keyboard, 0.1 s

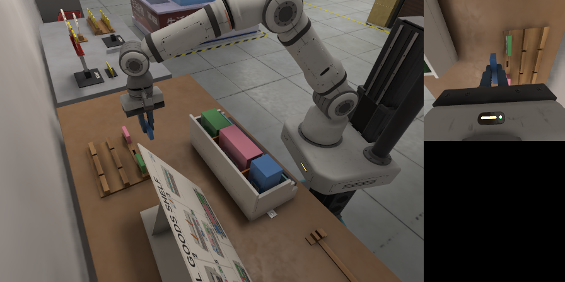R -188 512 597, -1 100 0, -86 -1 -50, 12. Base. Camera 665, 1 69 72, 100 -2 0

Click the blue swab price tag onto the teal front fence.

> d22 r4 s6 x12
